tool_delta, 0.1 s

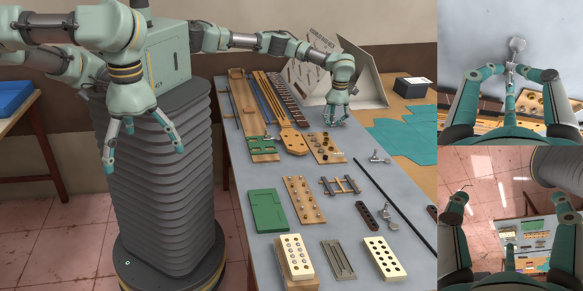R -171 371 570, 0 100 0, 55 0 84, 142, tips 0 -82 147, 71 41 147, -71 41 147. L 465 681 1220, 0 100 0, 79 0 -61, 25, tips 0 20 146, 18 -10 147, -18 -10 147. Base. Camera 709, -1 55 84, 100 2 0

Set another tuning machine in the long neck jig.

R500500500500500500500 L500500500500500500492t500496500i496502500m503502500 B500500500
